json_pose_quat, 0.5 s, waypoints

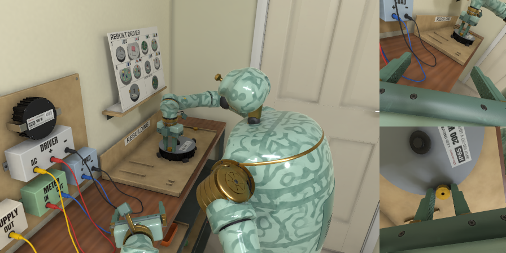R 539 -154 79, 0 0 -100, -100 -1 0, 30. L 329 301 147, 63 -75 -19, -75 -65 10, 110. Base. Camera -96 767 677, 46 -79 -40, -86 -51 3
{"right": {"position": [0.539, -0.154, 0.079], "rotation": [0.001, 0.710, -0.704, 0.001], "gripper": 0.030}, "left": {"position": [0.329, 0.301, 0.147], "rotation": [0.299, 0.714, -0.288, 0.564], "gripper": 0.110}, "base": [0.000, 0.000, 0.000]}

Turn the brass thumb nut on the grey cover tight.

{"right": {"rotation": [0.001, 0.970, -0.243, 0.001]}, "left": {"position": [0.329, 0.300, 0.148]}, "base": [0.000, 0.001, 0.000]}
